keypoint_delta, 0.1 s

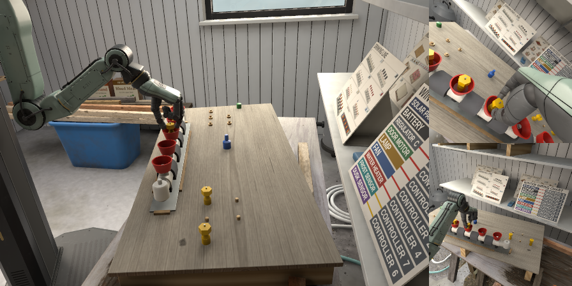R -172 414 1004, 0 100 0, 100 0 2, 15, tips 20 31 149, 21 76 150, 8 54 84, -14 50 74. Base. Camera 1264, -3 44 90, 100 7 0

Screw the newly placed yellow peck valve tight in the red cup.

R500500500505500500496500500t489502500i511499500m500500499r500500499 B500500500
